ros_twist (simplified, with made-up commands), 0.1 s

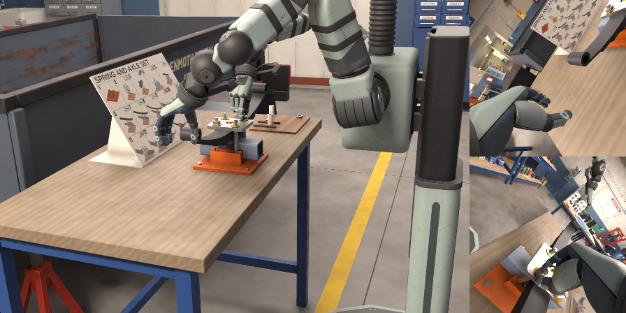R 439 -49 939, 0 3 -100, 3 100 3, 6, tips 12 26 104, 13 52 105, 6 37 57, -9 34 51. L 433 380 998, 0 -1 -100, -97 25 0, 40, tips 37 -22 103, 17 -75 105, 6 -75 107, -11 -74 102. Base. Camera -107 1451 1388, 34 -88 -34, -94 -35 -3

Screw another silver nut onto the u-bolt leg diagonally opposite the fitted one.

right_twist: {linear: {x: 0.004, y: 0.002, z: 0.004}, angular: {x: -0.01, y: 0.01, z: -2.05}}
right_gripper: {position: 0.000}
right_thumb: {thumb_x: 0.000, thumb_y: 0.000, thumb_z: 0.000}
right_index: {index_x: 0.000, index_y: 0.000, index_z: 0.000}
right_middle: {middle_x: 0.000, middle_y: 0.000, middle_z: 0.000}
right_ring: {ring_x: 0.000, ring_y: 0.000, ring_z: 0.000}
left_twist: {linear: {x: 0.000, y: 0.000, z: 0.000}, angular: {x: 0.00, y: 0.00, z: 0.00}}
left_gripper: {position: 0.040}
left_thumb: {thumb_x: 0.000, thumb_y: 0.000, thumb_z: 0.000}
left_index: {index_x: 0.000, index_y: 0.000, index_z: 0.000}
left_middle: {middle_x: 0.000, middle_y: 0.000, middle_z: 0.000}
left_ring: {ring_x: 0.000, ring_y: 0.000, ring_z: 0.000}
cmd_vel: {linear: {x: 0.000, y: 0.000}, angular: {z: 0.00}}
